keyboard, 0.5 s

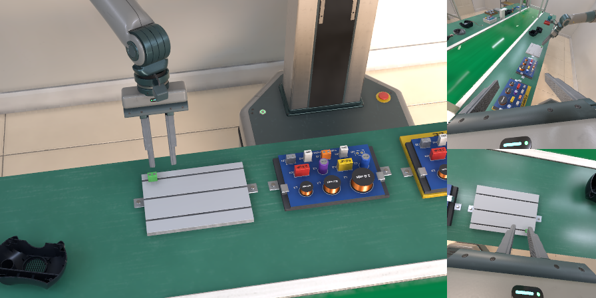R -151 1228 983, 5 94 -34, -99 0 -15, 33. L 575 994 1061, -76 58 -31, -54 -29 79, 128. Base. Camera 1306, -1 77 63, 100 2 0

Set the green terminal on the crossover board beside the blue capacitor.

R> a12 f9 s1
